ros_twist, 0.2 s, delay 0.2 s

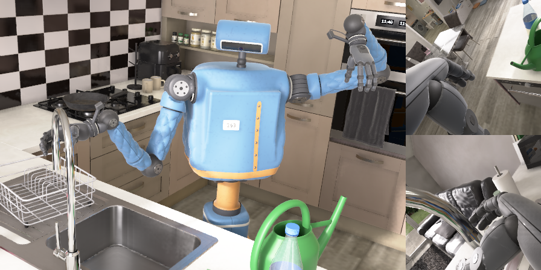R 338 -702 345, 86 -39 -33, -41 -91 0, 62, tips 16 7 123, 27 86 124, 6 86 125, -16 86 121. L 340 322 564, 0 0 -100, -100 0 0, 96, tips 17 13 122, 29 -106 123, 6 -107 125, -18 -107 121. Camera 1851 -603 935, -91 23 -34, 22 97 7

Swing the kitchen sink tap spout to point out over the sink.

right_twist: {linear: {x: 0.000, y: 0.000, z: 0.000}, angular: {x: 0.00, y: 0.00, z: 0.00}}
right_gripper: {position: 0.061}
right_thumb: {thumb_x: 0.000, thumb_y: 0.015, thumb_z: 0.000}
right_index: {index_x: -0.002, index_y: -0.015, index_z: 0.000}
right_middle: {middle_x: 0.000, middle_y: -0.013, middle_z: 0.000}
right_ring: {ring_x: 0.001, ring_y: -0.012, ring_z: 0.000}
left_twist: {linear: {x: 0.000, y: 0.000, z: 0.000}, angular: {x: 0.00, y: 0.00, z: 0.00}}
left_gripper: {position: 0.096}
left_thumb: {thumb_x: 0.000, thumb_y: 0.000, thumb_z: 0.000}
left_index: {index_x: 0.000, index_y: 0.000, index_z: 0.000}
left_middle: {middle_x: 0.000, middle_y: 0.000, middle_z: 0.000}
left_ring: {ring_x: 0.000, ring_y: 0.000, ring_z: 0.000}
